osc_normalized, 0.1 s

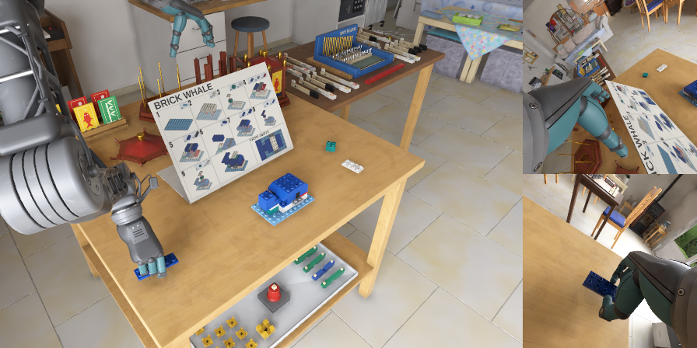R 118 -359 29, 0 0 -100, -10 -100 0, 17, tips 17 23 107, 17 65 109, 6 44 66, -10 41 59. L 457 -51 379, 0 0 -100, -100 0 0, 96, tips 15 12 123, 21 -106 124, 4 -106 125, -13 -107 122. Base. Camera -53 -931 747, 51 59 -62, 76 -65 0

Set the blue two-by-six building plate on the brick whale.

[0.117, -0.006, 0.019, 0.002, -0.001, 0.151, 0.96, 0.000, 0.000, 0.000, 0.000, 0.000, 0.000, 0.000, 0.000, 0.000, 0.000, 0.000, 0.000, 0.000, 0.000, 0.000, 0.000, 0.000, 0.000, -1.00, 0.000, 0.000, 0.000, 0.000, 0.000, 0.000, 0.000, 0.000, 0.000, 0.000, 0.000, 0.000, 0.000, 0.000, 0.000]
